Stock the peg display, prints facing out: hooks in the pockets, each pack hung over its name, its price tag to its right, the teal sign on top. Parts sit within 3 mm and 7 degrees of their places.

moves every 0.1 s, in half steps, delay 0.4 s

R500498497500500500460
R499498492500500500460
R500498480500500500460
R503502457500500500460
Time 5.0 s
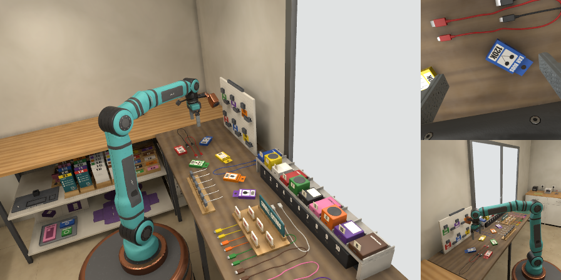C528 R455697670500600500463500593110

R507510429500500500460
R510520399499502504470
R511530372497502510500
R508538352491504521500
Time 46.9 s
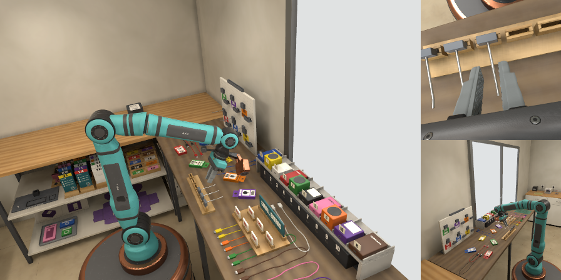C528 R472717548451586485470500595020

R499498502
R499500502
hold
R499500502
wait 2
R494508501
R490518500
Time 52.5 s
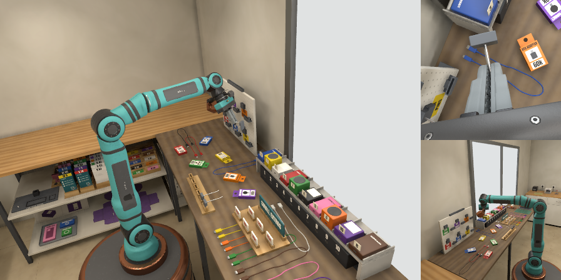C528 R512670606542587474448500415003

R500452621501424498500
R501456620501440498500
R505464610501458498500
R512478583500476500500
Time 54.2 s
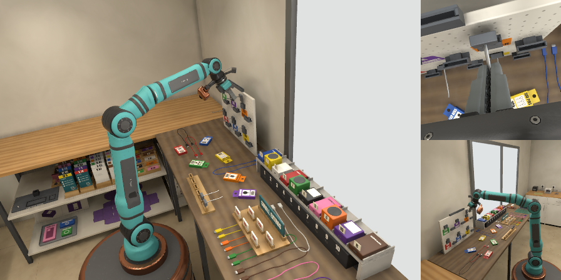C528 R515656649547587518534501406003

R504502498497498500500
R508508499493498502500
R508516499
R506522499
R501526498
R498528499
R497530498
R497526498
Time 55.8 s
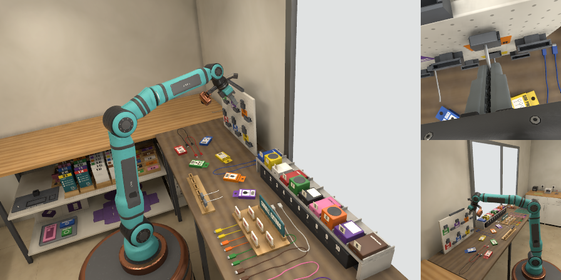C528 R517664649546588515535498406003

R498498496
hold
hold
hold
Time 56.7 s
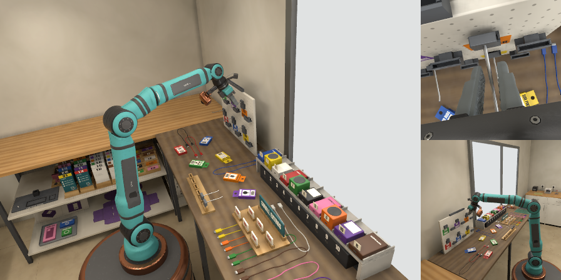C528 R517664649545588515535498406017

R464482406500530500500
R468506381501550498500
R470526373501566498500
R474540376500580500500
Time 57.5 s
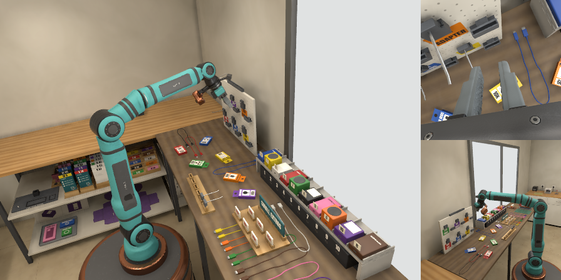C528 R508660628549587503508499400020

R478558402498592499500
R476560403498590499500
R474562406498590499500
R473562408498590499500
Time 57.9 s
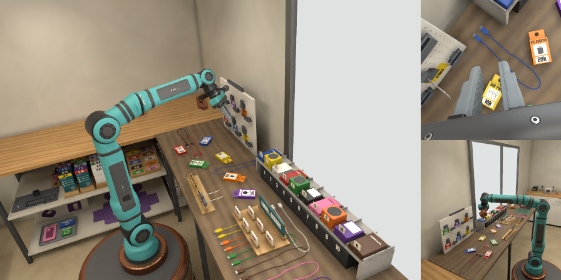C528 R505668611544587479459499409020

R473562411498592499500
R472564412500592500500
R472564415500590500500
R471566417500590500500
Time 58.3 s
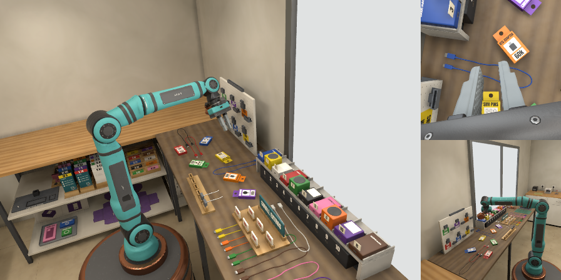C528 R501678596529587460420499440020

R468566417498590499500
R467564419498590499500
R467564419497590500500
R467562421497590500500
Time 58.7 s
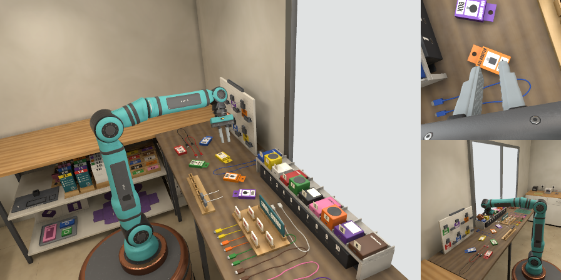C528 R497688582506587451401499486020

R467562421499590502500
R466560423500590500500
R464558419500590500500
R457556411497586500500
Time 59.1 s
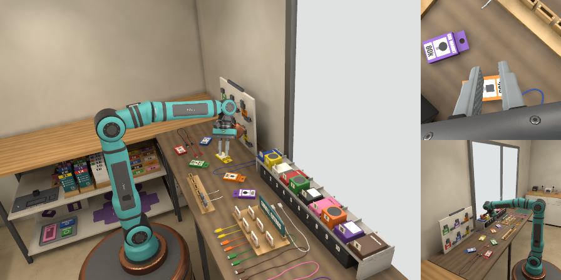C528 R492699569482586453406500535020

R453554403497580500500
R449544400497564500500
R447532406500546500500
R453518423500526500500
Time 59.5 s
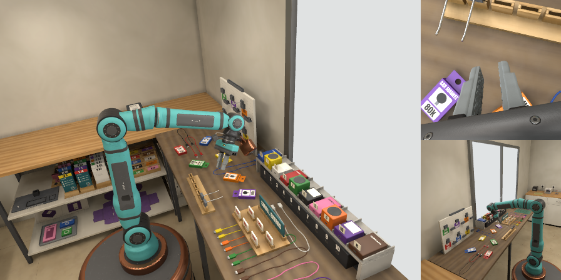C528 R487709557461586468435499576020

R465508447
R478504470
hold
hold
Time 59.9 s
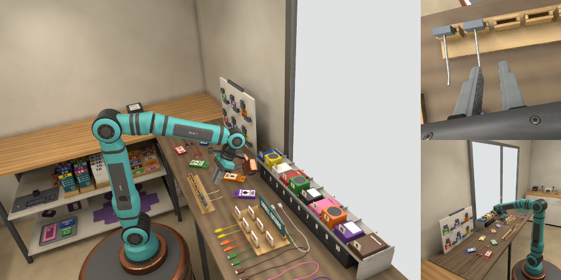C528 R479717541452586483466500594020

hold
hold
hold
hold
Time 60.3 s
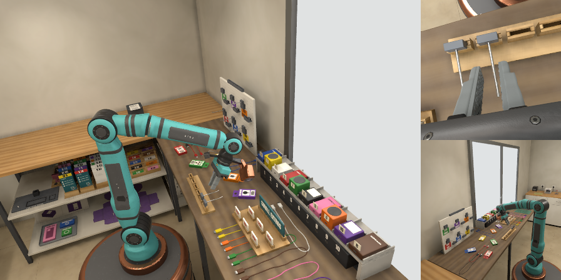C528 R476718536451586484469500595020

R498498503
hold
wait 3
R496506499500502500500
R491518498
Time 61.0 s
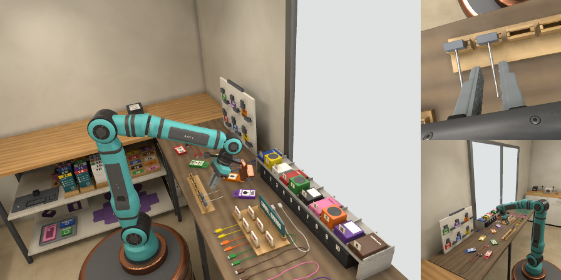C528 R475718536451586484468500595020

R485536496
R484548495
R484548495
R487540497
R491524498
hold
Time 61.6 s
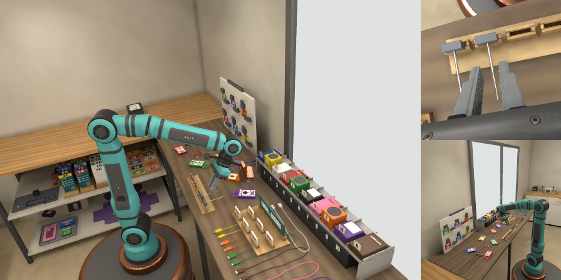C528 R475720536451586484469500595020

hold
hold
hold
R497498500500500500480
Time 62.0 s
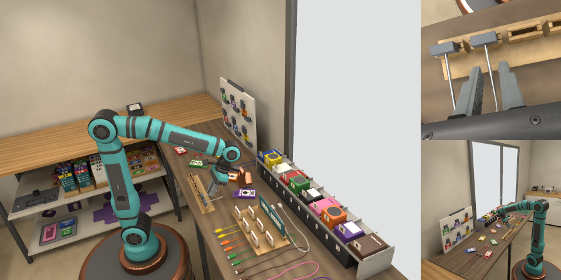C528 R473727535451586484469500595020

hold
hold
hold
hold
hold
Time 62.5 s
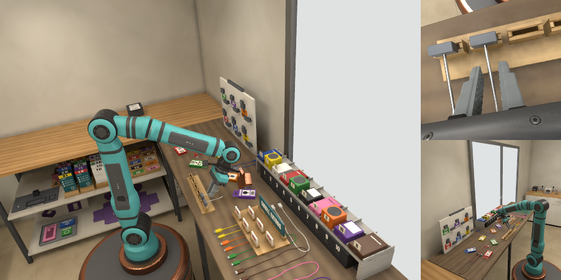C528 R472728535451586484469500595010

R500486500
R500472500
R498450499
R498434503
R501432516
R503440535
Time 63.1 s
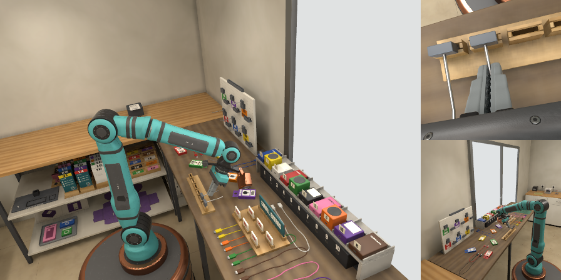C528 R472728535451586484469500595003

R509456570
R513466604
R516474633
R513476649501496498500
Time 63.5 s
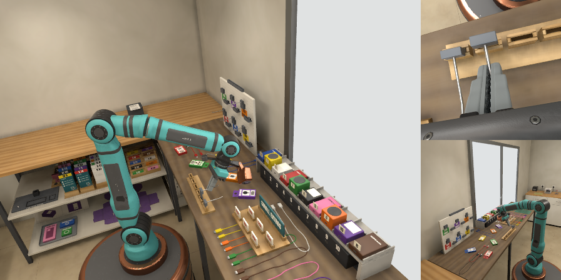C528 R473719536451586484469500595003

R511476653501482498500
R506472649503466500500
R504470635503444500500
R505468620503430500500
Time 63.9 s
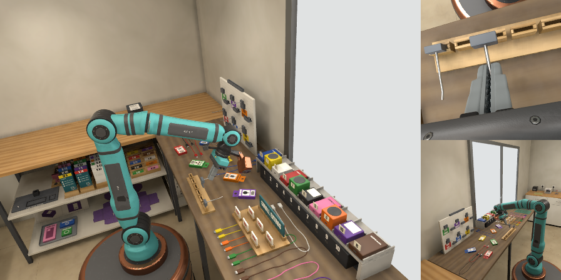C528 R475713549451586484469500595003

R505468605502418501500
R505468595500414500500
R505468588500412500500
R507466586501412498500
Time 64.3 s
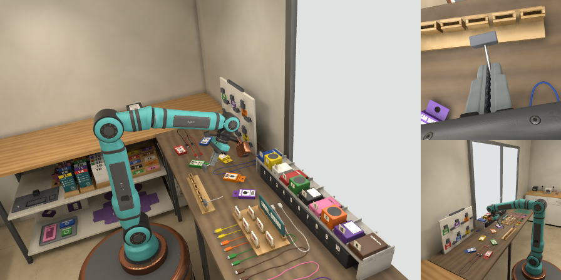C528 R477709573455586476455500589003

R507464586502412501500
R507462586502412501500
R507458586502412501500
R505456585501414498500
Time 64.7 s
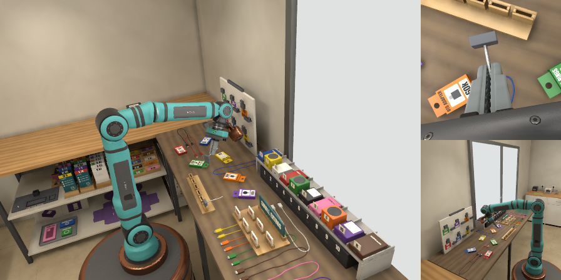C528 R478704589470586459420500559003

R505454585501414498500
R504452586501412498500
R505452588500412500500
R505450588500412500500
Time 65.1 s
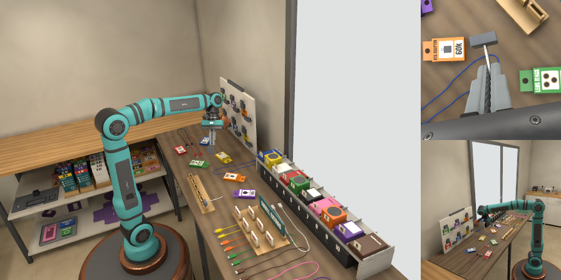C528 R479699603492586450401500514003

R507446586500412500500
R505444585502412501500
R504444586502412501500
R504442586502412501500
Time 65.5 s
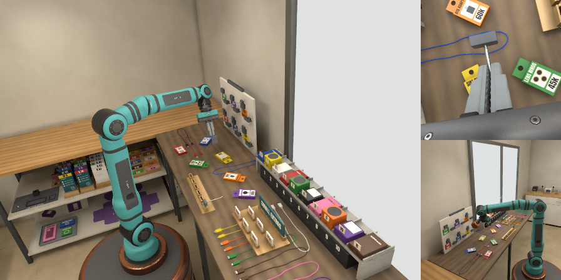C528 R480691617517586453406500466003

R504440586501412498500
R504438586501412498500
R504436584501412498500
R504436586500412500500
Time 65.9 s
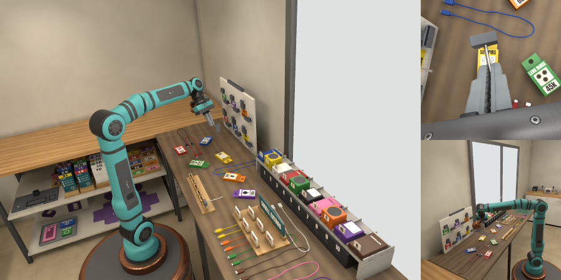C528 R481683631537587466433499426003

R506430593500414500500
R510422601500418500500
R518416607501432498500
R527414609503448500500
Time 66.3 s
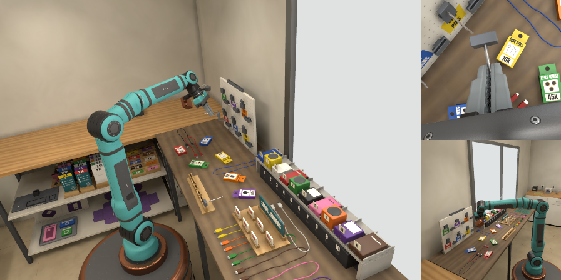C528 R482674645548587487476499403003

R544424607
R561440601501484498500
R575472586
R580498567
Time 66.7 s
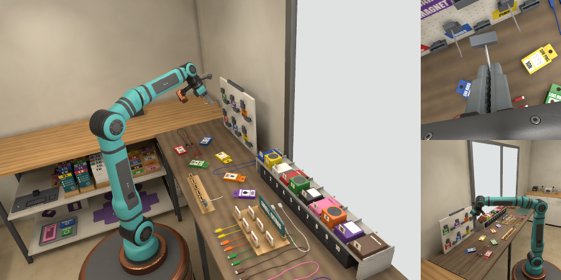C528 R484662661548587510521499402003

R568516543
R550520524
R528514509
hold
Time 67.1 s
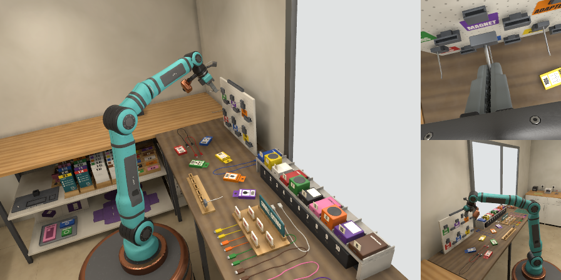C528 R492652678546587517534500406003

R503500500
hold
hold
hold
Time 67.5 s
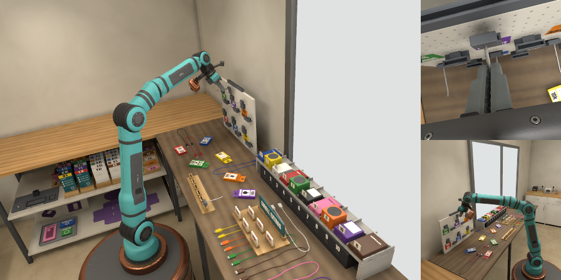C528 R502655684547587517535500406003

hold
R499496494
hold
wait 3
R504502498499500502500
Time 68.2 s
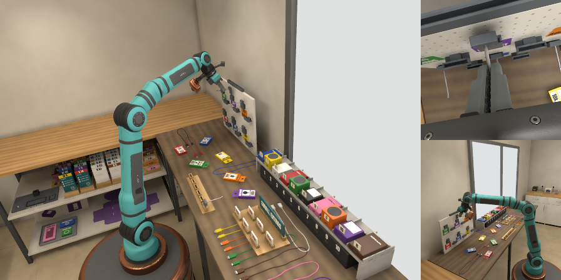C528 R502656684547587517534500406003

R508508499
R508518499
R506524499
R501528498
R500528497
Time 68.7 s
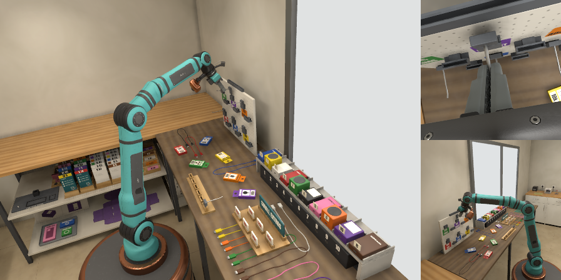C528 R503656684547587517534499406003

R500528497
R497524498
R497514498
hold
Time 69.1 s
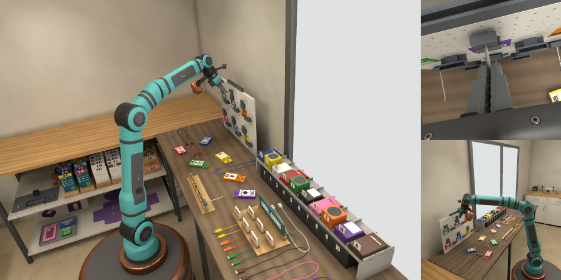C528 R504660684546587516534499406003

R500500497
hold
hold
R500498497502502501514
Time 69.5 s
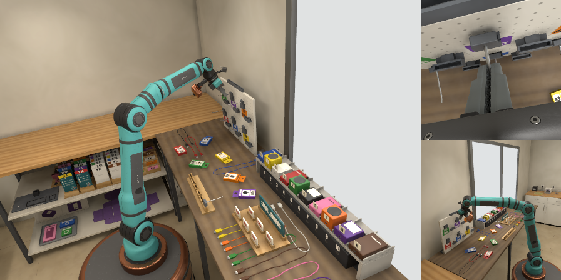C528 R504664684546587516534499406003

hold
hold
R497496498500500500500
hold
hold
